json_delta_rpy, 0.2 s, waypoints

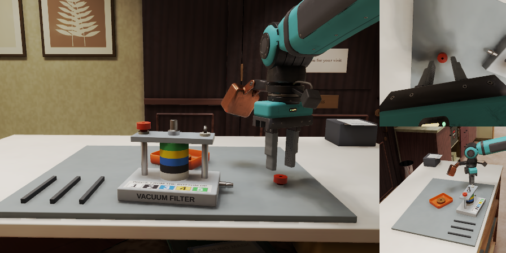R 656 -229 57, 0 0 -100, 2 100 0, 38. Base. Camera 219 211 231, 87 -47 -17, -47 -88 0

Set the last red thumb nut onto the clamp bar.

{"arm": {"position": {"x": -0.3, "y": 0.3, "z": -3.4}, "rotation": {"roll": 0.0, "pitch": 0.0, "yaw": -0.1}}, "base": {"forward": 0.1, "left": 0.0, "turn_left": 0.0}}
